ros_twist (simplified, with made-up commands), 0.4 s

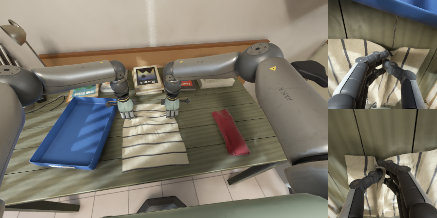R 619 -98 36, -1 0 -100, -100 -2 1, 0, tips 0 -9 144, 23 -2 144, 0 8 149, -23 -2 144. L 625 141 43, -2 0 -100, 100 2 -2, 0, tips 0 10 144, 23 5 143, 0 -6 148, -23 3 143. Base. Camera 161 -7 663, 62 -7 -78, -10 -99 0

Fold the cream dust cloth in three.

right_twist: {linear: {x: -0.002, y: -0.001, z: 0.013}, angular: {x: 0.00, y: 0.00, z: 0.00}}
right_gripper: {position: 0.000}
right_thumb: {thumb_x: 0.000, thumb_y: 0.003, thumb_z: -0.002}
right_index: {index_x: 0.000, index_y: -0.002, index_z: -0.001}
right_middle: {middle_x: 0.000, middle_y: 0.000, middle_z: 0.000}
right_ring: {ring_x: 0.000, ring_y: 0.000, ring_z: 0.000}
left_twist: {linear: {x: -0.001, y: -0.001, z: 0.000}, angular: {x: 0.00, y: 0.00, z: 0.00}}
left_gripper: {position: 0.000}
left_thumb: {thumb_x: 0.000, thumb_y: 0.000, thumb_z: 0.000}
left_index: {index_x: 0.000, index_y: 0.000, index_z: 0.000}
left_middle: {middle_x: 0.000, middle_y: 0.000, middle_z: 0.000}
left_ring: {ring_x: 0.000, ring_y: 0.000, ring_z: 0.000}
cmd_vel: {linear: {x: 0.000, y: 0.000}, angular: {z: 0.000}}
